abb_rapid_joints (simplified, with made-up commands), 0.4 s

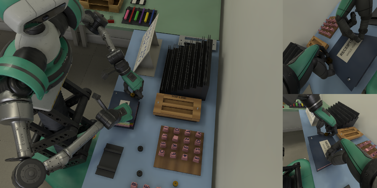R joints 47 62 -69 126 -108 42 -162, 332 -47 79, -30 30 -91, 70 71 1, 0, tips 15 41 124, 23 50 125, 6 49 123, -10 41 61, -22 40 55. L joints 21 44 -47 132 21 -74 36, 376 73 64, 0 0 -100, -90 44 0, 13, tips 17 -27 107, 17 -67 108, 6 -43 74, -10 -40 66, -22 -39 59. Torso joints 273. Base. Camera 562 -761 1184, -11 60 -79, 98 18 0
T_ROB_R: MoveAbsJ [46.6,61.6,-69.2,126.1,-107.8,41.7,-161.8], v10, fine, tool0;
T_ROB_R: g_MoveTo 0.0;
T_ROB_R: Set_thumb [15.4,41.0,123.9];
T_ROB_R: Set_index [23.3,50.3,125.2];
T_ROB_R: Set_middle [5.8,48.6,122.9];
T_ROB_R: Set_ring [-9.6,41.1,61.0];
T_ROB_R: Set_little [-21.6,39.7,55.3];
T_ROB_L: MoveAbsJ [21.4,43.8,-47.1,131.9,21.0,-73.7,36.4], v10, fine, tool0;
T_ROB_L: g_MoveTo 13.4;
T_ROB_L: Set_thumb [17.4,-27.0,106.7];
T_ROB_L: Set_index [17.3,-67.4,107.9];
T_ROB_L: Set_middle [5.6,-43.4,73.6];
T_ROB_L: Set_ring [-10.1,-40.1,65.6];
T_ROB_L: Set_little [-21.6,-39.2,59.4];
Set_torso [272.9];
Set_base [0.0,0.0,0.0];

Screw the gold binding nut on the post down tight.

T_ROB_R: MoveAbsJ [46.3,61.4,-69.6,125.5,-107.8,41.6,-162.2], v20, fine, tool0;
T_ROB_R: g_MoveTo 0.5;
T_ROB_R: Set_thumb [16.1,44.8,122.6];
T_ROB_R: Set_index [23.2,48.7,124.9];
T_ROB_R: Set_middle [5.8,48.6,123.9];
T_ROB_R: Set_ring [-9.7,41.3,61.7];
T_ROB_R: Set_little [-21.4,39.7,55.2];
T_ROB_L: MoveAbsJ [17.6,26.8,-50.2,129.4,-8.3,-100.8,65.6], v200, fine, tool0;
T_ROB_L: g_MoveTo 7.3;
T_ROB_L: Set_thumb [17.8,-30.2,105.9];
T_ROB_L: Set_index [17.6,-63.1,107.0];
T_ROB_L: Set_middle [6.6,-43.4,74.6];
T_ROB_L: Set_ring [-10.2,-40.1,65.2];
T_ROB_L: Set_little [-21.3,-39.3,59.6];
Set_base [0.0,0.1,0.0];
